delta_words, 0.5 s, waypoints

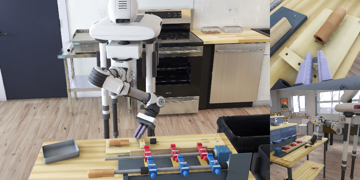R 1 807 1300, -52 61 -60, -76 0 65, 11. Base. Camera 1670, -1 39 92, 100 2 0

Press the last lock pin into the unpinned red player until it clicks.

R right 1 up 26 near 3 tipaway 0 close 4 B500500500
